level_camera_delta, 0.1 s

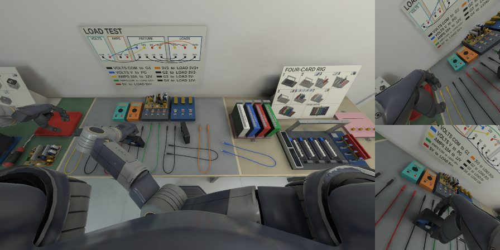R -286 558 286, 0 100 0, 19 0 98, 37, tips 15 21 124, 24 73 125, 6 72 125, -10 40 66, -21 39 60. L -526 438 285, 0 100 0, 0 0 -100, 37, tips 15 -21 124, 24 -73 125, 7 -73 125, -10 -40 66, -22 -39 60. Base. Head 0 57. Camera 646, 0 84 54, 100 0 0

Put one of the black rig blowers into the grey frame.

R501500499500500500501t500500500i500500500m500500500r501500500l500500500 L500500500500500500501t500500500i500500500m500500500r500500500l500500500 B500500500 E499500
